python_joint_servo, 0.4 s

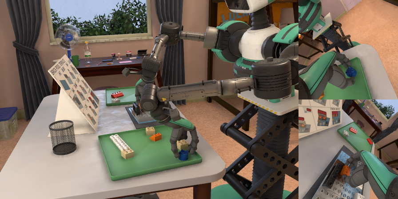R joints 115 31 -113 95 81 -104 150, 532 -188 61, 1 1 -100, 3 -100 -1, 26, tips 15 27 124, 24 68 125, 6 68 125, -10 43 56, -22 42 51. L joints 97 37 -95 66 114 -109 -137, 513 236 30, -1 1 -100, 98 21 0, 37, tips 15 -21 124, 24 -72 126, 6 -73 125, -10 -40 66, -22 -39 60. Torso joints 173. Base. Camera 830 966 459, -26 -92 -30, -96 29 -4
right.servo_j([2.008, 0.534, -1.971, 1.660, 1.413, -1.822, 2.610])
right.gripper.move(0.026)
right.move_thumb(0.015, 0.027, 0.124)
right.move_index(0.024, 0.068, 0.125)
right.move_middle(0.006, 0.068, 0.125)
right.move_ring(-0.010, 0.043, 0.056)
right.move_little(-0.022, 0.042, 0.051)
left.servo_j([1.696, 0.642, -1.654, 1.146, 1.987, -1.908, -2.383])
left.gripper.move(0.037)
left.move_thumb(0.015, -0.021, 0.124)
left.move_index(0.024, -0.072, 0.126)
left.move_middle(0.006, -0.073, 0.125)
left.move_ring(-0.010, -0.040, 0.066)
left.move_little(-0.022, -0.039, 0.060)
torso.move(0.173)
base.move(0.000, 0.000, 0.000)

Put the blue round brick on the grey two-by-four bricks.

right.servo_j([1.990, 0.533, -1.976, 1.657, 1.402, -1.810, 2.617])
right.gripper.move(0.011)
right.move_thumb(0.017, 0.055, 0.114)
right.move_index(0.022, 0.054, 0.121)
right.move_middle(0.005, 0.053, 0.119)
right.move_ring(-0.011, 0.043, 0.056)
left.servo_j([1.690, 0.638, -1.654, 1.141, 1.984, -1.903, -2.387])
left.gripper.move(0.012)
left.move_thumb(0.016, -0.037, 0.122)
left.move_index(0.023, -0.059, 0.124)
left.move_middle(0.006, -0.063, 0.123)
left.move_ring(-0.010, -0.040, 0.065)
left.move_little(-0.021, -0.039, 0.059)
